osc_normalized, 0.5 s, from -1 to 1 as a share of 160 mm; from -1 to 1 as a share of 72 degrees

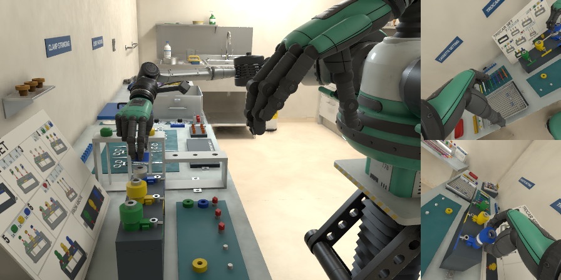R 552 -123 188, 5 30 -95, 16 94 31, 33, tips 15 23 124, 24 71 125, 7 70 125, -10 43 56, -22 42 51. L 324 275 378, 0 0 -100, -100 0 0, 96, tips 15 12 123, 21 -106 124, 4 -106 125, -13 -107 122, -28 -104 102. Base. Camera 476 653 483, -11 -94 -32, -99 11 2

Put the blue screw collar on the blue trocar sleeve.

[-0.003, 0.000, -0.067, 0.000, -0.007, 0.007, 0.62, -0.001, -0.026, 0.016, 0.001, 0.010, 0.002, -0.002, 0.014, 0.008, 0.000, 0.000, 0.000, 0.000, 0.000, 0.000, 0.000, 0.000, 0.000, 0.000, 0.000, 0.000, -1.00, 0.000, 0.000, 0.000, 0.000, 0.000, 0.000, 0.000, 0.000, 0.000, 0.000, 0.000, 0.000, 0.000, 0.000, 0.000, 0.000, 0.000, 0.000]
